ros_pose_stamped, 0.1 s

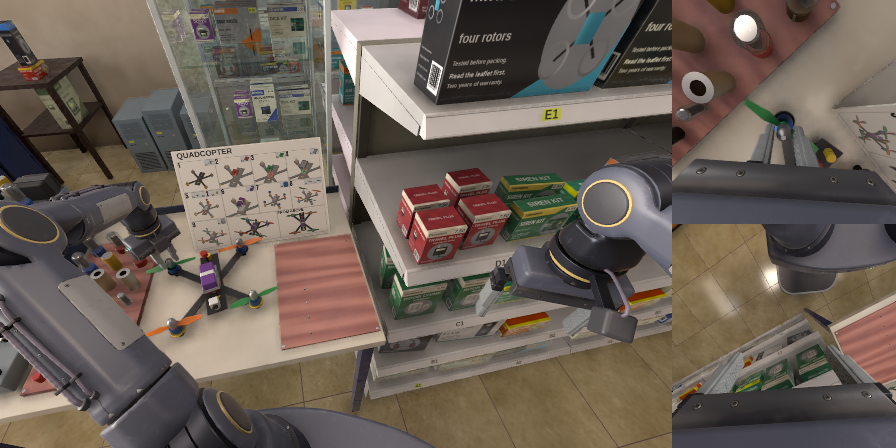R 307 -204 305, 0 0 -100, 0 100 0, 110. L 419 574 60, 0 0 -100, 93 -37 0, 25. Base. Camera 50 20 700, 68 16 -72, 23 -97 0
right_pose: {position: {x: 0.3072, y: -0.2037, z: 0.3048}, orientation: {x: 0.000, y: -1.000, z: 0.001, w: 0.001}}
right_gripper: {position: 0.1100}
left_pose: {position: {x: 0.4185, y: 0.5740, z: 0.0603}, orientation: {x: 0.828, y: 0.561, z: -0.001, w: 0.000}}
left_gripper: {position: 0.0248}
base: {forward: 0.0000, left: 0.0000, turn_left: 0.000}

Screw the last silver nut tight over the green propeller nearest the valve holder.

right_pose: {position: {x: 0.3070, y: -0.2039, z: 0.3049}, orientation: {x: 0.000, y: -1.000, z: 0.000, w: 0.001}}
left_pose: {position: {x: 0.4182, y: 0.5744, z: 0.0600}, orientation: {x: 0.666, y: 0.746, z: -0.002, w: 0.000}}
